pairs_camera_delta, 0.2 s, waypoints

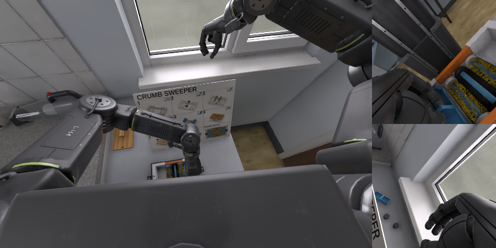R 77 -235 433, 0 47 88, -71 -62 33, 14, tips 13 26 104, 20 52 105, 5 53 105, -9 34 55, -18 33 50. L 16 204 572, 3 43 90, -9 -90 43, 1, tips 12 -31 105, 20 -46 105, 5 -45 105, -9 -36 47, -18 -35 43. Base. Head -5 62. Camera 652, 0 -47 -88

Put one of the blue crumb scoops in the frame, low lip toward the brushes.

R: position x=+0 y=+0 z=+0 grip=+1 thumb thumb_x=+0 thumb_y=+1 thumb_z=+0 middle middle_x=-1 middle_y=+0 middle_z=+0 ring ring_x=+0 ring_y=+0 ring_z=-1 little little_x=+0 little_y=+0 little_z=+0 | L: position x=+0 y=+2 z=+5 grip=-1 thumb thumb_x=-1 thumb_y=-13 thumb_z=-5 index index_x=-1 index_y=+5 index_z=-2 middle middle_x=+0 middle_y=+9 middle_z=-5 ring ring_x=+0 ring_y=+1 ring_z=+0 little little_x=+1 little_y=+1 little_z=+1
